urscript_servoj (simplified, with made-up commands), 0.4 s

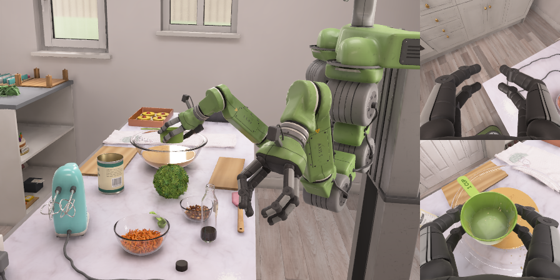R joints -17 -12 63 80 111 111 -85, 606 -178 1055, 68 -36 -64, -55 -83 -11, 78, tips 19 -49 147, 18 45 147, -18 44 147, -18 -47 146. L joints 60 -24 82 95 127 139 -143, 304 580 1154, 36 61 -71, 86 -50 0, 31, tips 18 24 147, 18 -23 147, -18 -24 147, -18 23 147. Torso joints 702. Base. Camera 328 1319 1519, 9 -95 -30, -99 -10 3
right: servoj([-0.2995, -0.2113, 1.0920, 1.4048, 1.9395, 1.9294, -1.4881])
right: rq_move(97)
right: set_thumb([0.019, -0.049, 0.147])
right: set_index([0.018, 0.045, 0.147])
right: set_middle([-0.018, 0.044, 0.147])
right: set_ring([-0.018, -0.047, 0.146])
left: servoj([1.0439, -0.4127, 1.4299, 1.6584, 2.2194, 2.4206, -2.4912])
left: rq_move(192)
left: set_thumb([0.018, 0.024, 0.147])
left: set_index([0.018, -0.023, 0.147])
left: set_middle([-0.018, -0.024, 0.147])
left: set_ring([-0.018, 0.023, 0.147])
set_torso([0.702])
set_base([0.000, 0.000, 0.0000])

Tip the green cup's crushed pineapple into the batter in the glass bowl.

right: servoj([-0.4156, -0.2076, 1.0635, 1.4203, 1.9362, 1.7713, -1.5419])
right: rq_move(127)
right: set_thumb([0.019, -0.040, 0.146])
right: set_index([0.018, 0.027, 0.145])
right: set_middle([-0.018, 0.027, 0.145])
right: set_ring([-0.018, -0.028, 0.144])
left: servoj([1.0408, -0.4100, 1.4271, 1.6568, 2.2188, 2.4181, -2.4884])
left: rq_move(193)
left: set_ring([-0.018, 0.024, 0.147])
set_base([0.000, 0.000, 0.0001])
